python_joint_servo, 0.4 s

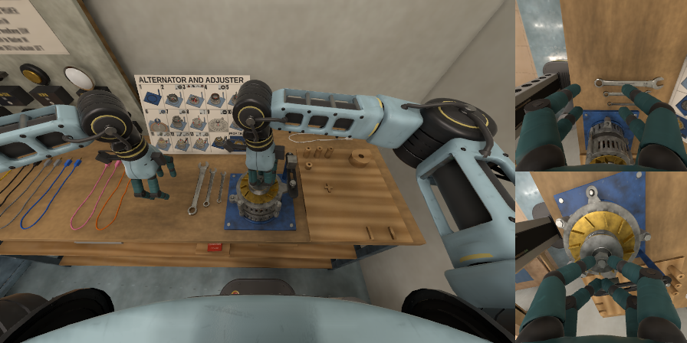R joints 89 18 -87 101 -89 100 -81, 396 -21 169, -3 -13 -99, 97 -25 0, 14, tips 19 -14 130, 19 16 131, -19 6 130, -19 -5 130. L joints 110 72 -110 128 -86 86 54, 379 260 163, 0 0 -100, 100 0 0, 55, tips 19 35 132, 19 -36 131, -19 -35 131, -19 35 131. Torso joints 740. Base. Head 0 54. Camera 127 2 578, 58 0 -81, 0 -100 0
right.servo_j([1.561, 0.306, -1.524, 1.771, -1.553, 1.752, -1.419])
right.gripper.move(0.014)
right.move_thumb(0.019, -0.014, 0.130)
right.move_index(0.019, 0.016, 0.131)
right.move_middle(-0.019, 0.006, 0.130)
right.move_ring(-0.019, -0.005, 0.130)
left.servo_j([1.927, 1.262, -1.920, 2.233, -1.499, 1.494, 0.947])
left.gripper.move(0.055)
left.move_thumb(0.019, 0.035, 0.132)
left.move_index(0.019, -0.036, 0.131)
left.move_middle(-0.019, -0.035, 0.131)
left.move_ring(-0.019, 0.035, 0.131)
torso.move(0.740)
base.move(0.000, 0.000, 0.000)
head.move(0.001, 0.950)

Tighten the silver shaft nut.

right.servo_j([1.551, 0.329, -1.513, 1.760, -1.452, 1.675, -0.363])
right.gripper.move(0.000)
right.move_thumb(0.019, -0.001, 0.125)
right.move_index(0.019, -0.005, 0.121)
right.move_middle(-0.019, -0.013, 0.120)
right.move_ring(-0.019, 0.013, 0.119)
left.servo_j([1.928, 1.262, -1.919, 2.234, -1.497, 1.496, 0.947])
left.move_thumb(0.019, 0.036, 0.131)
left.move_index(0.019, -0.035, 0.131)
left.move_ring(-0.019, 0.034, 0.131)
head.move(0.000, 0.950)
